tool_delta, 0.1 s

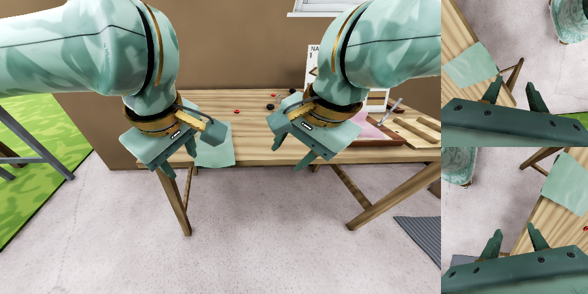R 147 224 229, -3 97 24, -61 -20 76, 53. L -81 225 209, 2 97 24, -61 20 -77, 50. Base. Head -3 41. Camera 358, 0 66 75, 100 0 0

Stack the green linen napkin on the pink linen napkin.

R510511509491499509499 L495497509510498490503 B500500500
